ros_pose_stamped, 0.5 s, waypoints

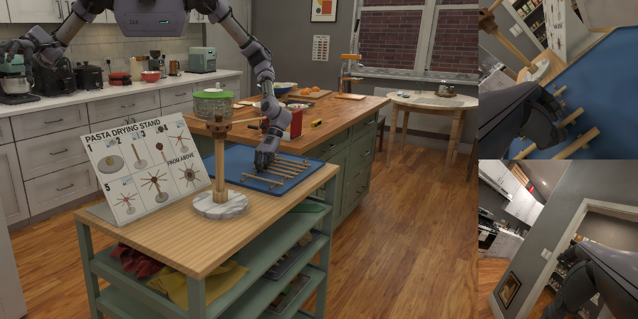R 470 -345 450, 62 9 -78, 79 -9 61, 96, tips 15 -12 123, 26 105 124, 5 106 125, -16 106 122, -40 102 103. L 245 452 28, 0 0 -100, -79 61 0, 20, tips 15 -29 124, 22 -65 126, 5 -64 125, -11 -40 66, -27 -38 59. Base. Camera 1696 351 592, -94 0 -34, 0 100 0
right_pose: {position: {x: 0.4698, y: -0.3455, z: 0.4505}, orientation: {x: 0.686, y: 0.648, z: 0.272, w: 0.189}}
right_gripper: {position: 0.0960}
right_thumb: {thumb_x: 0.0150, thumb_y: -0.0121, thumb_z: 0.1231}
right_index: {index_x: 0.0259, index_y: 0.1054, index_z: 0.1244}
right_middle: {middle_x: 0.0050, middle_y: 0.1063, middle_z: 0.1253}
right_ring: {ring_x: -0.0161, ring_y: 0.1062, ring_z: 0.1217}
right_little: {little_x: -0.0397, little_y: 0.1020, little_z: 0.1032}
left_pose: {position: {x: 0.2453, y: 0.4520, z: 0.0284}, orientation: {x: -0.443, y: 0.896, z: -0.001, w: 0.001}}
left_gripper: {position: 0.0201}
left_thumb: {thumb_x: 0.0146, thumb_y: -0.0295, thumb_z: 0.1241}
left_index: {index_x: 0.0220, index_y: -0.0648, index_z: 0.1257}
left_middle: {middle_x: 0.0050, middle_y: -0.0644, middle_z: 0.1251}
left_ring: {ring_x: -0.0113, ring_y: -0.0400, ring_z: 0.0661}
left_little: {little_x: -0.0270, little_y: -0.0376, little_z: 0.0595}
base: {forward: 0.0000, left: 0.0000, turn_left: 0.000}

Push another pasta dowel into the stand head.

right_pose: {position: {x: 0.4698, y: -0.3455, z: 0.4504}, orientation: {x: 0.685, y: 0.649, z: 0.272, w: 0.189}}
right_thumb: {thumb_x: 0.0150, thumb_y: -0.0120, thumb_z: 0.1231}
right_ring: {ring_x: -0.0161, ring_y: 0.1062, ring_z: 0.1218}
left_pose: {position: {x: 0.2453, y: 0.4521, z: 0.0247}, orientation: {x: -0.443, y: 0.896, z: 0.000, w: 0.001}}
left_gripper: {position: 0.0133}
left_thumb: {thumb_x: 0.0146, thumb_y: -0.0335, thumb_z: 0.1241}
left_index: {index_x: 0.0210, index_y: -0.0588, index_z: 0.1247}
left_middle: {middle_x: 0.0050, middle_y: -0.0594, middle_z: 0.1251}
left_ring: {ring_x: -0.0113, ring_y: -0.0400, ring_z: 0.0662}
left_little: {little_x: -0.0271, little_y: -0.0376, little_z: 0.0596}
